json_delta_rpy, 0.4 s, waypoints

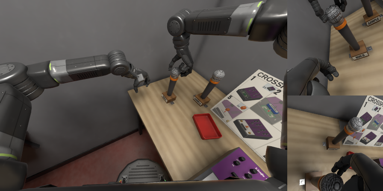R 523 -192 232, 8 29 -95, -22 -93 -30, 57, tips 15 10 125, 24 82 126, 6 83 125, -10 42 58, -22 41 52. L 485 -4 154, 0 0 -100, -70 72 0, 57, tips 15 -11 125, 24 -82 126, 6 -83 126, -10 -40 66, -22 -39 59. Base. Head -2 49. Camera 78 -2 565, 64 -2 -76, -3 -100 0

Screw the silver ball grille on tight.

{"right": {"position": {"x": 1.5, "y": 0.1, "z": 0.4}, "rotation": {"roll": 0.1, "pitch": -0.1, "yaw": 52.1}, "grip": 0.61, "thumb": {"thumb_x": 0.0, "thumb_y": -1.0, "thumb_z": 0.0}, "index": {"index_x": 0.0, "index_y": 1.8, "index_z": 0.0}, "middle": {"middle_x": 0.4, "middle_y": 1.4, "middle_z": 0.0}, "ring": {"ring_x": 0.0, "ring_y": -0.9, "ring_z": 6.6}, "little": {"little_x": 0.3, "little_y": -1.1, "little_z": 5.5}}, "left": {"position": {"x": -0.1, "y": -0.5, "z": 0.1}, "thumb": {"thumb_x": 0.0, "thumb_y": -0.3, "thumb_z": 0.0}, "index": {"index_x": 0.0, "index_y": -0.2, "index_z": 0.0}, "middle": {"middle_x": 0.0, "middle_y": -0.1, "middle_z": 0.0}, "ring": {"ring_x": 0.0, "ring_y": 0.0, "ring_z": -0.3}, "little": {"little_x": 0.2, "little_y": 0.0, "little_z": 0.1}}, "head": {"pan": -0.2, "tilt": -0.1}}
